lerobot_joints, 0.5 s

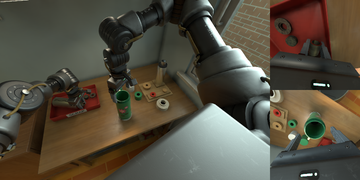R joints 113 25 -110 122 -71 13 158, 445 -170 232, 0 0 -100, -45 89 0, 102. L joints 87 -15 -145 38 -46 37 -149, 646 44 31, 0 -1 -100, -78 63 0, 33. Torso joints 748. Base. Camera 117 -41 660, 55 -35 -76, -54 -84 0
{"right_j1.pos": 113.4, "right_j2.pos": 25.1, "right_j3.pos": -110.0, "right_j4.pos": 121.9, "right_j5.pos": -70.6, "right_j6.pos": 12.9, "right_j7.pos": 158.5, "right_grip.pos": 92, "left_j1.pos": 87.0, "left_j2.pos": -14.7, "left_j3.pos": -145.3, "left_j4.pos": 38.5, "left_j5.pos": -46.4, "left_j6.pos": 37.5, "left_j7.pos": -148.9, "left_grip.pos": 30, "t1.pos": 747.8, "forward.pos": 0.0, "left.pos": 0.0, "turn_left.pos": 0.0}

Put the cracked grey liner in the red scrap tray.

{"right_j1.pos": 113.3, "right_j2.pos": 25.1, "right_j3.pos": -110.0, "right_j4.pos": 121.7, "right_j5.pos": -70.6, "right_j6.pos": 12.9, "right_j7.pos": 158.3, "right_grip.pos": 92, "left_j1.pos": 85.8, "left_j2.pos": -15.5, "left_j3.pos": -146.6, "left_j4.pos": 36.6, "left_j5.pos": -45.9, "left_j6.pos": 38.0, "left_j7.pos": -148.7, "left_grip.pos": 21, "t1.pos": 747.7, "forward.pos": 0.1, "left.pos": 0.0, "turn_left.pos": 0.0}
